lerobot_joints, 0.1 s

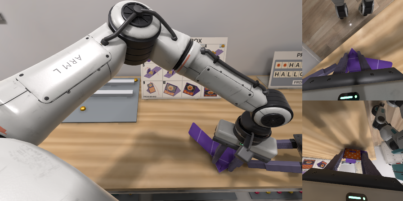R joints 54 41 -56 71 -63 79 111, 501 -129 51, -14 81 -57, -98 -2 21, 75. L joints 104 -3 -117 82 109 -66 79, 430 -57 39, 0 0 -100, -3 100 0, 39. Torso joints 356. Base. Head 31 43. Camera 141 43 501, 63 38 -68, 52 -86 0
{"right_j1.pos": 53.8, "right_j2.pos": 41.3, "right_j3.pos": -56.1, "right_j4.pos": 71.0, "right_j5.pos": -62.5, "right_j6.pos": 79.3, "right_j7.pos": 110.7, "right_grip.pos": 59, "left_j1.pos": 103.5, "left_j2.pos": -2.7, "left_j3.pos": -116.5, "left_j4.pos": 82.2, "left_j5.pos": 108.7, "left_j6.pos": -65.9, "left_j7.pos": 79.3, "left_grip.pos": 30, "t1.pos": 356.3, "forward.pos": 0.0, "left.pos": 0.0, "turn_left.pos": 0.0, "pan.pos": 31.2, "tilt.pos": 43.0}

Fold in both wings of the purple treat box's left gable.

{"right_j1.pos": 53.8, "right_j2.pos": 41.2, "right_j3.pos": -56.2, "right_j4.pos": 70.8, "right_j5.pos": -62.5, "right_j6.pos": 79.5, "right_j7.pos": 110.6, "right_grip.pos": 55, "left_j1.pos": 103.6, "left_j2.pos": -2.7, "left_j3.pos": -116.6, "left_j4.pos": 82.3, "left_j5.pos": 108.6, "left_j6.pos": -65.8, "left_j7.pos": 79.3, "left_grip.pos": 30, "t1.pos": 356.3, "forward.pos": -0.1, "left.pos": 0.1, "turn_left.pos": 0.0, "pan.pos": 31.1, "tilt.pos": 43.0}
